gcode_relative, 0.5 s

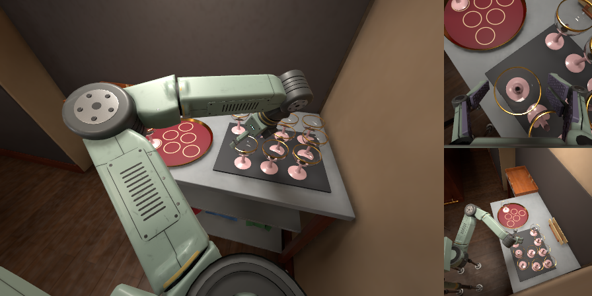R 672 95 134, 26 41 -87, 85 -53 0, 102. Camera 234 27 508, 68 24 -69, 33 -94 0

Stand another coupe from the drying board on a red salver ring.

G91 G1 X-0.6 Y-0.1 Z-24.1 A0.0 B0.0 C-0.3 S101.8
